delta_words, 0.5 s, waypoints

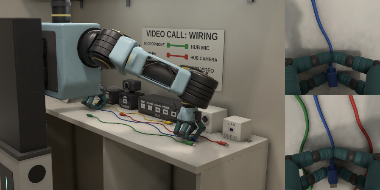R 172 443 1306, -1 100 0, 75 0 66, 0, tips 19 -5 111, 19 8 111, -19 16 109, -19 -16 109. L -229 442 1767, 0 100 0, -76 1 -65, 0, tips 19 6 111, 19 -8 111, -19 -16 109, -19 15 109. Base. Camera 1297, 0 20 98, 100 0 0

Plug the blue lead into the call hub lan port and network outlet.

R down 2 tipaway 0t500514484i500478477m500478481r500522480 L down 2 tipaway 0t500485484i500523476m500523481r500477481 B500500500
